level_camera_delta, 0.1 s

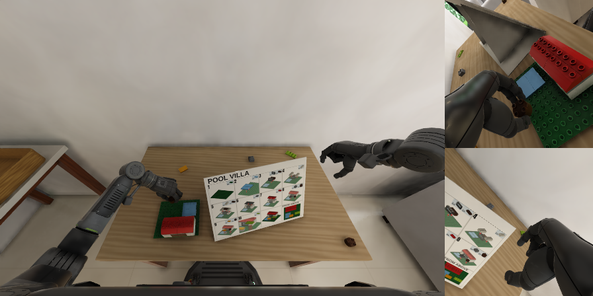R 370 418 298, 0 100 0, -26 0 97, 32, tips 15 15 125, 15 79 126, 6 44 75, -10 40 66, -22 39 59. L -234 661 294, 0 100 0, -100 0 6, 25, tips 15 -27 124, 23 -67 125, 6 -66 125, -10 -42 56, -22 -42 51. Base. Head 0 47. Camera 729, 0 73 68, 100 0 0

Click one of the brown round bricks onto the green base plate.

R500500500500500500499t500500500i500499500m500500500r500500500l500500499 L471509476500491500485t501486497i500506498m500508497r500501500l500500500 B500500500
